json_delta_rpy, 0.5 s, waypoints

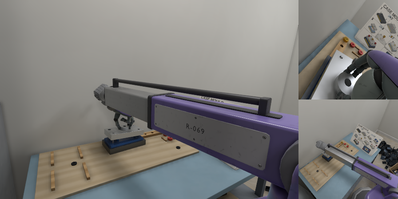R 786 200 119, 2 -1 -100, 20 -98 1, 37, tips 16 23 121, 24 75 123, 5 75 123, -8 28 64, -17 31 57. Base. Camera -63 308 473, 94 -27 -23, -27 -96 4

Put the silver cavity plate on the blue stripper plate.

{"arm": {"position": {"x": -1.4, "y": 0.8, "z": -2.9}, "rotation": {"roll": -0.6, "pitch": -0.1, "yaw": -0.1}, "grip": 0.24, "thumb": {"thumb_x": 3.9, "thumb_y": 38.9, "thumb_z": -18.1}, "index": {"index_x": -2.9, "index_y": -24.1, "index_z": -5.8}, "middle": {"middle_x": 0.5, "middle_y": -24.4, "middle_z": -9.9}, "ring": {"ring_x": 0.2, "ring_y": 0.5, "ring_z": -0.9}, "little": {"little_x": 0.3, "little_y": 0.2, "little_z": 1.2}}, "base": {"forward": 0.2, "left": 0.2, "turn_left": 0.0}}
